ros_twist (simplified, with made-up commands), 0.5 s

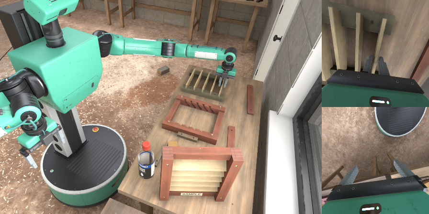R 313 -338 205, 0 0 -100, 0 100 0, 110. L 689 613 42, 0 0 -100, 99 13 0, 20. Base. Camera 866 -566 859, -34 66 -67, 87 48 4

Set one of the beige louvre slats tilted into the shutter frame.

right_twist: {linear: {x: 0.000, y: 0.000, z: 0.000}, angular: {x: 0.00, y: 0.00, z: 0.00}}
right_gripper: {position: 0.110}
left_twist: {linear: {x: 0.000, y: -0.001, z: 0.030}, angular: {x: 0.00, y: 0.00, z: 0.00}}
left_gripper: {position: 0.000}
cmd_vel: {linear: {x: 0.000, y: 0.000}, angular: {z: 0.000}}
